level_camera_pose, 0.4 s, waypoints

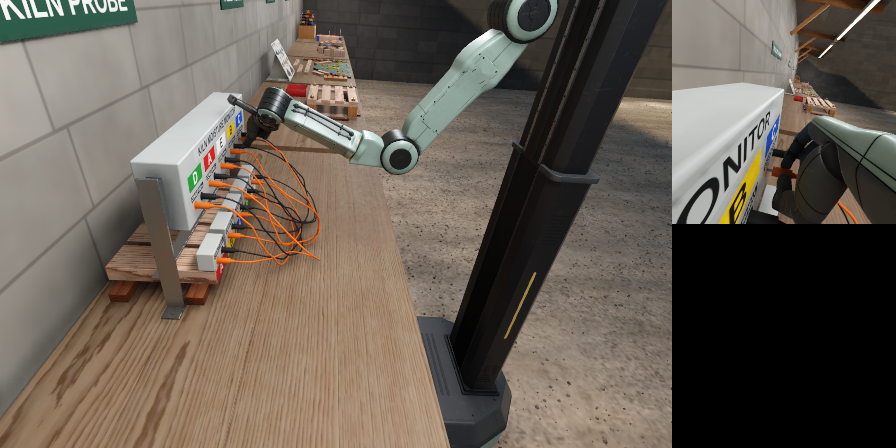R -249 404 1099, -47 85 24, 11 -21 97, 0, tips 21 41 129, 25 67 131, 8 54 76, -13 51 68. Base. Camera 622, 3 53 85, 100 -6 0
R438601525453585524511479597000t500500500i500500500m500500500r500500500 B500500500

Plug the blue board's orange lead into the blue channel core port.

R437601525453585524512479597000t505526485i505476483r500501500
